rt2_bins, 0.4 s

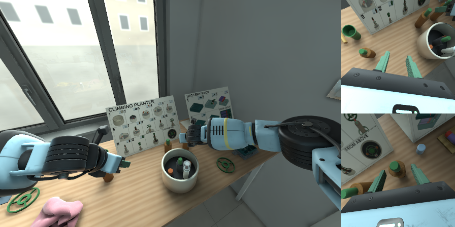R 693 -98 77, 63 4 -77, 6 -100 0, 68. L 466 188 183, 52 -18 -84, -31 -95 1, 45. Base. Camera 189 0 567, 86 0 -52, 0 -100 0

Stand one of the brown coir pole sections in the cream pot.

0 139 128 115 128 128 128 97 128 128 128 128 128 128 151 128 128 128
